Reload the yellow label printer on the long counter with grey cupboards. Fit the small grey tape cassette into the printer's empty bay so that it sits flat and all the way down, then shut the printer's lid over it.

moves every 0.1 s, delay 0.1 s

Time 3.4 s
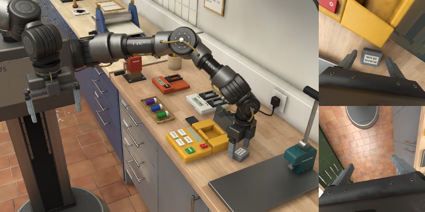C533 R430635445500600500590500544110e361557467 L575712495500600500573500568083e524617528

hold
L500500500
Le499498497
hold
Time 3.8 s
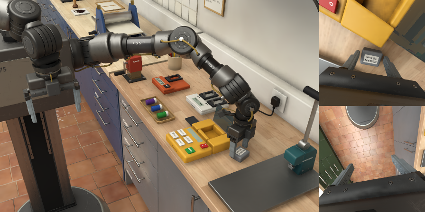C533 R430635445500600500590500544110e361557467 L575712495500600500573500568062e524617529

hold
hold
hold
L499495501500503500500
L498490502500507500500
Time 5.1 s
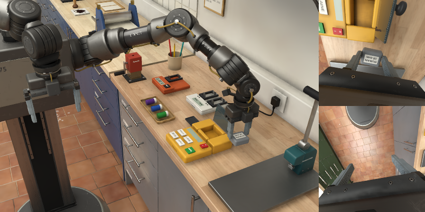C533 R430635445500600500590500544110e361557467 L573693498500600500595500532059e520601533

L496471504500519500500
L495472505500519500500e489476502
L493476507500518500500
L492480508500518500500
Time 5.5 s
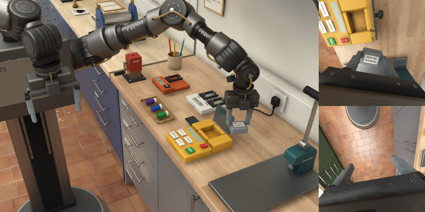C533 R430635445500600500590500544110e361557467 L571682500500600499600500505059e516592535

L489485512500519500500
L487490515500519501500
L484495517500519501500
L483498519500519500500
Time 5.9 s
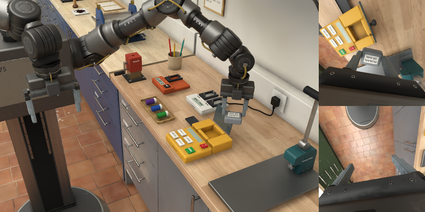C533 R430635445500600500590500544110e361557467 L567675504500600499597500477059e513584540

L482499520500519500500
L482500520500518500500
L483502518500518500500
L484505516501519500500e498497519
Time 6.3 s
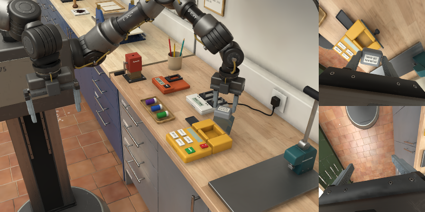C533 R430635445500600500590500544110e361557467 L560675512500600499588500452059e510578549

L488511513501519500500e502502515
L492517510500519500500e504504508
L496523505500518501500
L497527502500518501500
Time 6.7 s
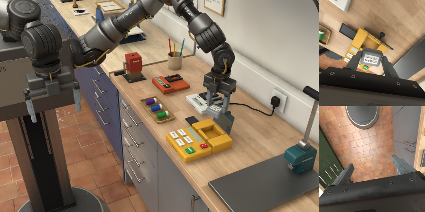C533 R430635445500600500590500544110e361557467 L555679518500600499571500430059e510577555

L499529500500518500500
L499527500500517500500
L499521500500513500500
L500513500499508499500
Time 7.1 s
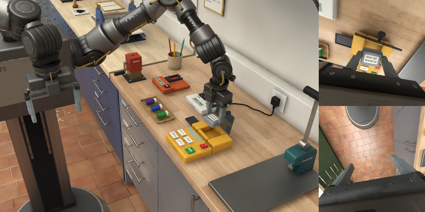C533 R430635445500600500590500544110e361557467 L554691518498600500551501414059e514583552

L500506500499504499500
hold
L499500500
hold
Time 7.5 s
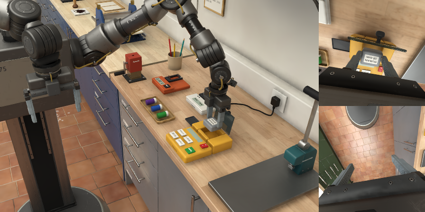C533 R430635445500600500590500544110e361557467 L554694518499600499544500410059e515584552

hold
L500506500
L500514500
L500517500
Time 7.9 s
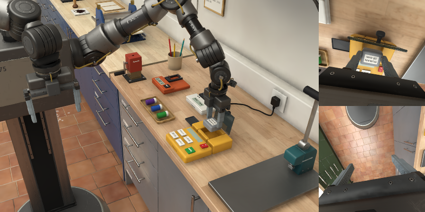C533 R430635445500600500590500544110e361557467 L554695518499600499544500410059e515585552

L501516500
L500515500
L499512500500500500510
L499507500
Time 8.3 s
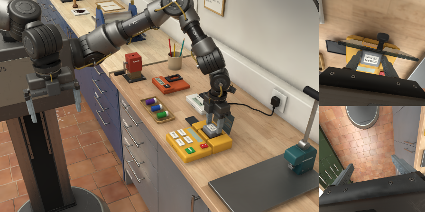C533 R430635445500600500590500544110e361557467 L554703518499600499544500410059e518590551

hold
hold
L500500500
hold
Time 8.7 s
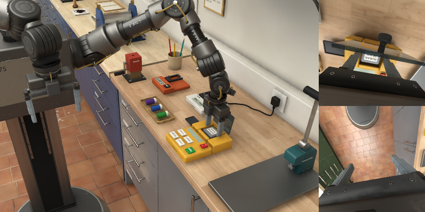C533 R430635445500600500590500544110e361557467 L554704518499600499544500410069e518591551

hold
hold
L500490500
L500478501
L501463501
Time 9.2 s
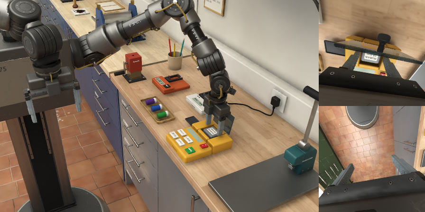C533 R430635445500600500590500544110e361557467 L555702518499600499544500410069e518590551

L503453502
L511450505501500499500
L520456510
L532472515
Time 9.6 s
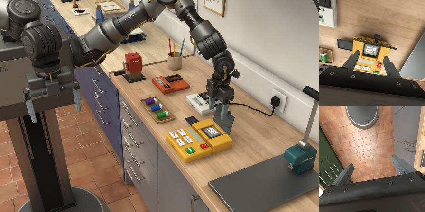C533 R429635445500600500590500544110e361557467 L557683520500600500544500410069e512580553

L539491518
L533512516
L521524510
L501523501
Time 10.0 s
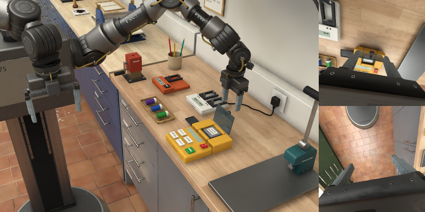C533 R430635445500600500590500544110e361557467 L571682527500600500544500410069e514583552

L485516493e500501500
L475507488e495492501
L470503486e493490502
L470505486e495492502
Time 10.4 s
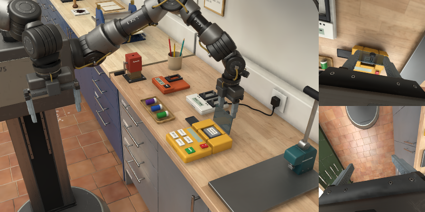C533 R430635445500600500590500544110e361557467 L565688523500600500544500410069e515585552

L471511486e497496500
L474517488
L477522489
L484524492
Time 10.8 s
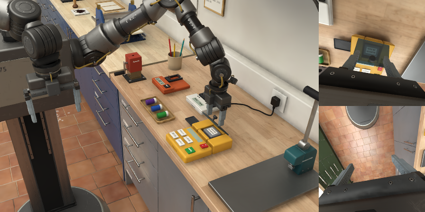C533 R430635445500600500590500544110e361557467 L553693518500600500544500410069e513583552

L490523495
L494520498
L496515498
L498508499
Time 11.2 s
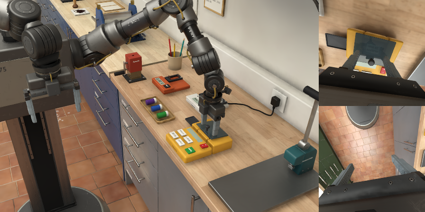C533 R430635445500600500590500544110e361557467 L549702516500600500544500410069e516587550

hold
hold
hold
hold
L500492500500500500506
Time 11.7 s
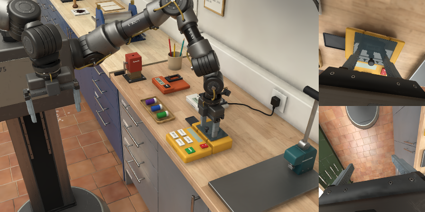C533 R430635445500600500590500544110e361557467 L549703516500600500544500410069e517589550

L499481501500500500521
L494466502
L489457504500500500518
L483453505e481473522
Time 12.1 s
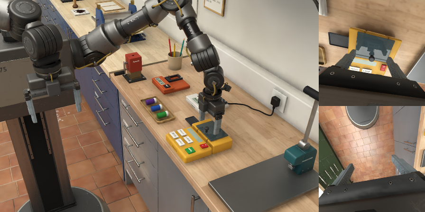C533 R430636445500600500590500544110e361557467 L548696516500600500544500410090e514584552

L479457507500500500507e483478527
L482468506e487485522
L488478504e492492515
L494489502501500501500e497498508
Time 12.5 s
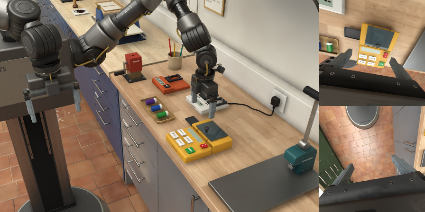C533 R430635445500600500590500544110e361557467 L541679519501600499544499410110e507574562

hold
hold
hold
hold
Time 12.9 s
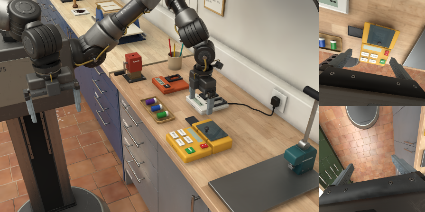C533 R430635445500600500590500544110e361557467 L540676519500600500544500410110e506574564

hold
hold
hold
hold
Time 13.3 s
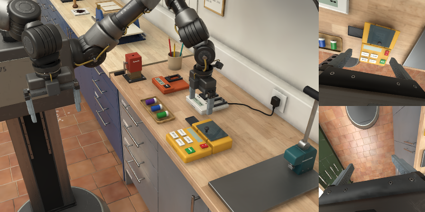C533 R430635445500600500590500544110e361557467 L540676519500600500544500410110e506574564

hold
hold
hold
hold
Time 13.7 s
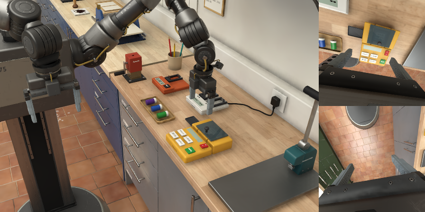C533 R430635445500600500590500544110e361557467 L540676519500600500544500410110e506574564

done
